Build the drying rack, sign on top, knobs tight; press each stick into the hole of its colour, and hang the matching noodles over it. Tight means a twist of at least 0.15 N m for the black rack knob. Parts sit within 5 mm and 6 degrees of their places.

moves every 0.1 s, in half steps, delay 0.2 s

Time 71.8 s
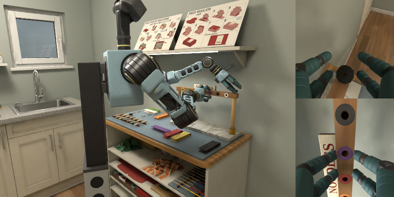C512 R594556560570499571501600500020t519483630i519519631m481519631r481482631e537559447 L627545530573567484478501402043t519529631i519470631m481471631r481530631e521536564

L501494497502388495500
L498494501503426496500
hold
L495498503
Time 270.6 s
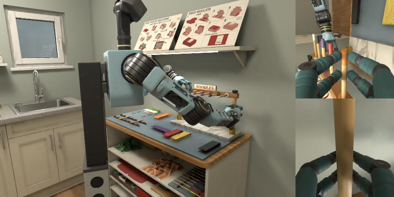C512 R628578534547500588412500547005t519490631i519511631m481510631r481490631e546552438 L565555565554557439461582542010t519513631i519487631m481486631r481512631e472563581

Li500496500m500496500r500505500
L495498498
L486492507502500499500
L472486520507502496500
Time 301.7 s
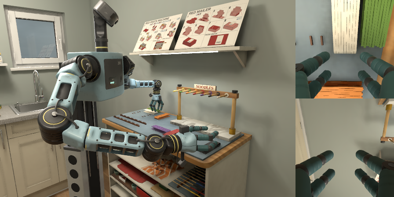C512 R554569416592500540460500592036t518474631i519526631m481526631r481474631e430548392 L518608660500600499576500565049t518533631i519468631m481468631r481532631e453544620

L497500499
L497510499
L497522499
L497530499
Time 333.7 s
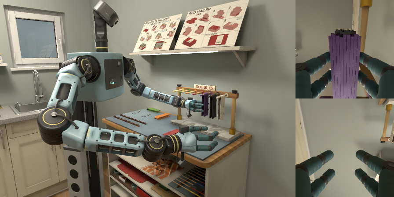C512 R554569416592500540460500592036t518474631i519526631m481526631r481474631e430548392 L587577548566499425575499566035t519526631i519475631m481475631r481526631e481555611

Lt500503500i500497500m500497500r500503500
Lt500505500i500495500m500495500r500505500
Lt500508500i500492500m500492500r500508500
Lt500506500i500494500m500494500r500506500
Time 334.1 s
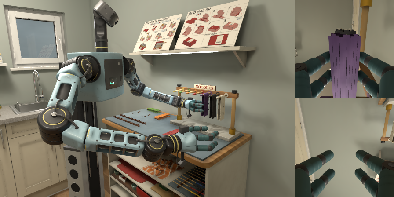C512 R554569416592500540460500592036t518474631i519526631m481526631r481474631e430548392 L587577548566499425575499566040t519528631i519472631m481472631r481528631e481555611

hold
L496498502t500501500m500499500r500501500
L491498509
L482498518
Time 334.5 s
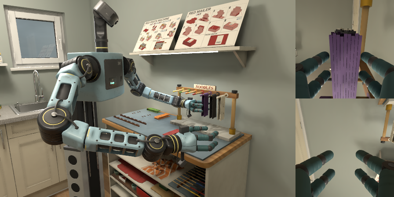C512 R554569416592500540460500592036t518474631i519526631m481526631r481474631e430548392 L587577548566499425575499566052t519534631i519466631m481466631r481534631e481555611

L473500527
L465502533499498503500t500499500i500501500m500501500r500499500
L458510527500492513500t500496500i500506500m500506500r500494500
L451520518500484527500t500499500i500501500m500500501r500499500
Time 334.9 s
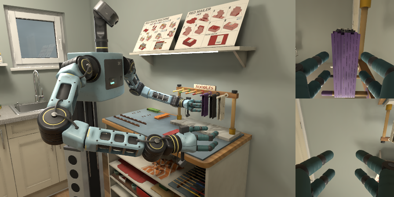C512 R554569416592500540460500592036t518474631i519526631m481526631r481474631e430548392 L584577552566500425575499566052t519534631i519466631m481466631r481534631e477554614

L445530505501476542500t500496500i500506500m500506500r500494500
L440538496502470555500t500501500i500499500m500498500r500502500
L439540490503466561500m500499500
L442540486505466564500
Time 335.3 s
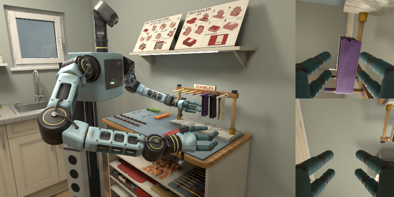C512 R554569416591500540460500591036t518474631i519526631m481526631r481474631e430548392 L575582554574516434564514575045t519531631i519470631m481470631r481530631e468547619

L444538485505464564500i500498500
L446534484505464564500
L446534484508462565500
L446532484508462565500
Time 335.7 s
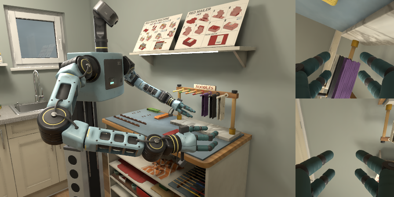C512 R554569416592500540460500592036t518474631i519526631m481526631r481474631e430548392 L565590552574546451537533587049t519533631i519468631m481468631r481533631e471535625

L448530485509462564500e574460497
L451528486511460564500e561502483
L451526486511460564500e540544473
L449526483511460564500
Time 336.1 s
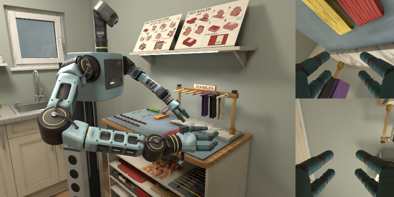C512 R554569416592500540460500592036t518474631i519526631m481526631r481474631e430548392 L556596550560574470501536593049t519533631i519468631m481468631r481533631e482529625

L447526475510460562500
L447526468510458562500
L445528465511456559500
L443528461512456556500
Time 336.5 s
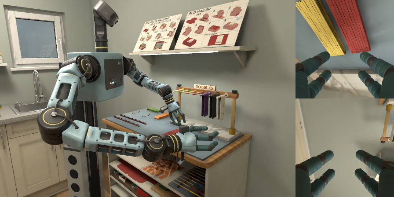C512 R554569416592500540460500592036t518474631i519526631m481526631r481474631e430548392 L546601547534593488465524591049t519533631i519468631m481468631r481533631e486544618

L448528463510458548500
L455524467508464539500
L470516479505476524500
L484508490
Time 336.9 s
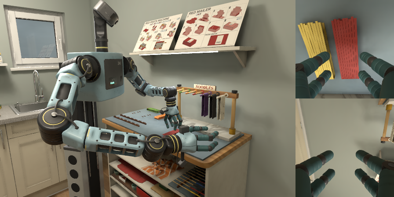C512 R554570415592500540460500592036t518474631i519526631m481526631r481474631e430548392 L537607541505600499439504579049t519533631i519468631m481468631r481533631e491557605

hold
hold
hold
hold
hold
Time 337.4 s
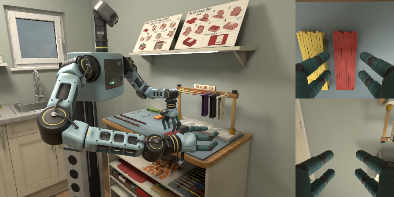C512 R554569416592500540460500592036t518474631i519526631m481526631r481474631e430548392 L535608540500600500435500576049t519533631i519468631m481468631r481533631e491558602

L498508501
L496518502
L496528502500498500500
L497534504
L498532501500498500500
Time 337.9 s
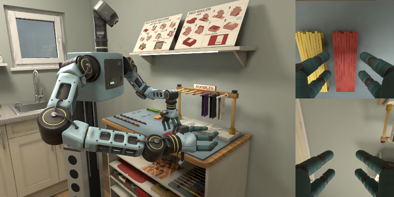C512 R554569416592500540460500592036t518474631i519526631m481526631r481474631e430548392 L535610540500600500435500576049t519533631i519468631m481468631r481533631e491559602

L498528501t500495500i500505500m500505500r500495500
L498516501
Lt500495500m500505500r500495500
Lt500495500i500505500m500505500r500495500
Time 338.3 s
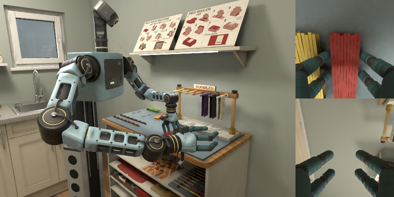C512 R554569416592500540460500592036t518474631i519526631m481526631r481474631e430548392 L535615540500600500434500575043t519530631i519470631m481470631r481530631e490560602

L498500501t500495500i500505500m500505500r500495500
Lt500500501i500505500m500502500r500495500
Lt500498499i500504499m500504499r500496499
Lt500495498i500508498m500509497r500492498
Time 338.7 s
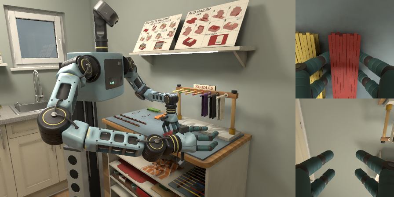C512 R554569416592500540460500592036t518474631i519526631m481526631r481474631e430548392 L535616540500600500434500575037t519526631i519473631m481473632r481527631e490560602

L498496501t500494498
L498482501m500508498
L502466499498500496500
L511452495494502487500
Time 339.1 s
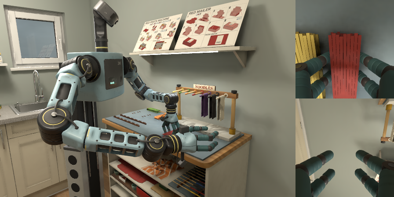C512 R554569416592500540460500592036t518474631i519526631m481526631r481474631e430548392 L535615540500600500434500575035t519525630i519475631m481475631r481526631e490560602

L522448489488506475500
L537452484480510459500
L548458479473514446500
L555462475470516435500
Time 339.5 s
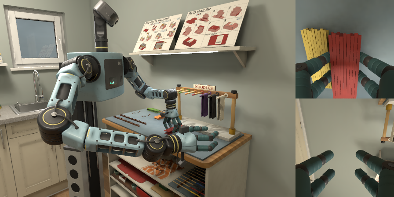C512 R554569415592500540460500592036t518474631i519526631m481526631r481474631e430548392 L538607538513599494437513577035t519525630i519475631m481475631r481526631e489557605

L557464476470518430500
L555466480471520427500
L550466484475522427500
L541464489479524426500
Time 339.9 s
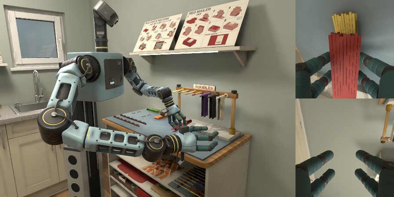C512 R554569416591500540460500591036t518474631i519526631m481526631r481474631e430548392 L550600533548584475457548577035t519525630i519475631m481475631r481526631e483552613

L535464494485526425500
L525464501494530425500
L517464507501530426500
L511464513508532427500
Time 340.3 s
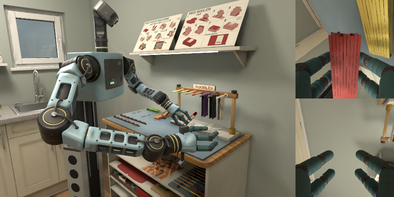C512 R554569416591500540460500591036t518474631i519526631m481526631r481474631e430548392 L557593531574553458495566575035t519525630i519475631m481475631r481526631e474551616

L506466517514532429500
L502466521522534431500
L497464526527534433500
L494464529530534434500
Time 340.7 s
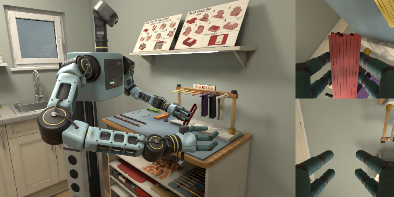C512 R554569416591500540460500591036t518474631i519526631m481526631r481474631e430548392 L560586533580523445537554576035t519525630i519475631m481475631r481526631e460555613

L494462532533534437500
L496464533532530442500e472522467
L501466533528528448500
L507472532521520461500
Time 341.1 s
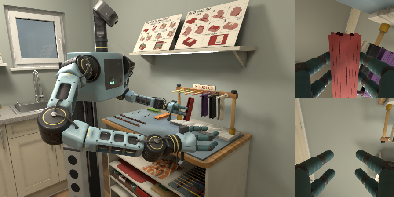C512 R554569415592500540460500592036t518474631i519526631m481526631r481474631e430548392 L559579538573506432567518572035t519525630i519475631m481475631r481526631e450561606

L511482528513512476500
L511490517505506488500
L504494509
hold
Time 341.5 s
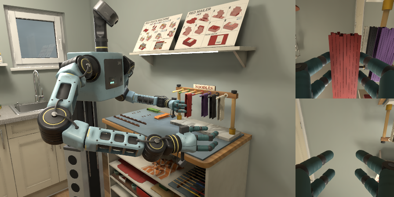C512 R554569416592500540460500592036t518474631i519526631m481526631r481474631e430548392 L560575543566500425575499566035t519525630i519475631m481475631r481526631e451562605

L498498501
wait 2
L502502504501500497500
L508504507
L515506513501500497500
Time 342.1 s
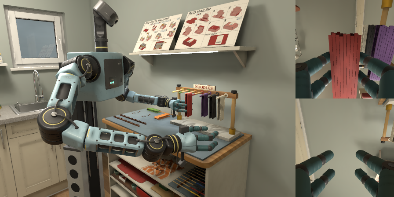C512 R554569416592500540460500592036t518474631i519526631m481526631r481474631e430548392 L561575543566500425575498566035t519525630i519475631m481475631r481526631e452562605

L520504519501500497500
L528502526
L536500533
L543498541
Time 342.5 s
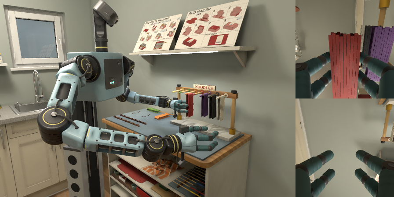C512 R554569416592500540460500592036t518474631i519526631m481526631r481474631e430548392 L564576545566499425575496566035t519525630i519475631m481475631r481526631e455563604

L546496544500498500500
L546498544
L544500539
L533504531
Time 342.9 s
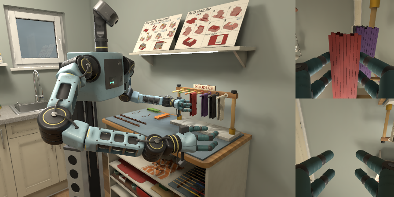C512 R554569416592500540460500592036t518474631i519526631m481526631r481474631e430548392 L571576552566499425575496566035t519525630i519475631m481475631r481526631e461563605

L524504522
L512504514
hold
hold
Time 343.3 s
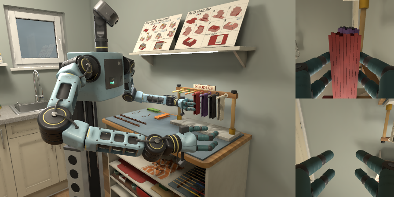C512 R554569416592500540460500592036t518474631i519526631m481526631r481474631e430548392 L578577557566499425575496566035t519525630i519475631m481475631r481526631e466563605

L497498499
hold
Lt500497500i500505499m500505499r500495499
Lt500499500i500502500m500502500r500498500
Lt500501500i500499500m500499500r500501500
Lt500503500i500497500m500497500r500503500
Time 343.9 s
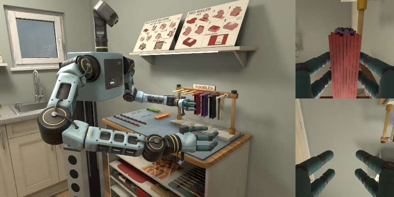C512 R554569416592500540460500592036t518474631i519526631m481526631r481474631e430548392 L578577558566499425575496566035t519526631i519475631m481475631r481526631e466563605

Lt500505500i500495500m500495500r500505500
Lt500508500i500492500m500492500r500508500
Lt500506500i500494500m500494500r500506500
Lt500503500
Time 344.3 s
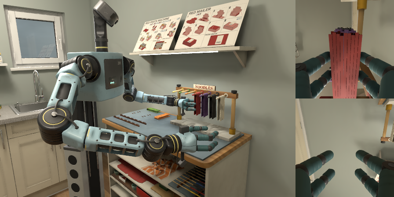C512 R554569416592500540460500592036t518474631i519526631m481526631r481474631e430548392 L578577558566499425575496566044t519531631i519470631m481470631r481530631e466563605

L496498502
L491498509
L483500520
L469502528500502500500
